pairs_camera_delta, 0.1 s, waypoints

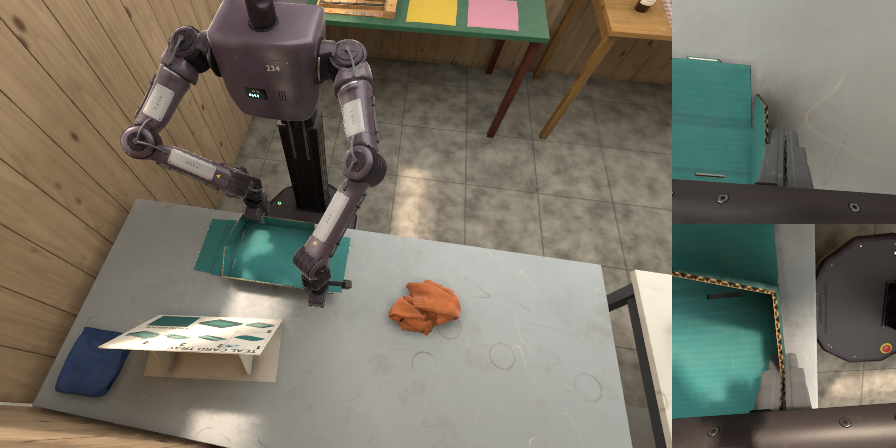R -277 -17 1372, 2 50 86, 17 -85 49, 2. L -49 242 1219, 3 47 88, -16 87 -46, 1. Base. Camera 1231, -3 -47 -88

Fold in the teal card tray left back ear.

R: position x=+1 y=-1 z=+0 rotation rx=+0.0 ry=+0.1 rz=+0.0 grip=-2 | L: position x=+7 y=-42 z=+25 rotation rx=-0.3 ry=-0.1 rz=-0.1 grip=+5 | base forward=+0 left=+0 turn_left=+0.0
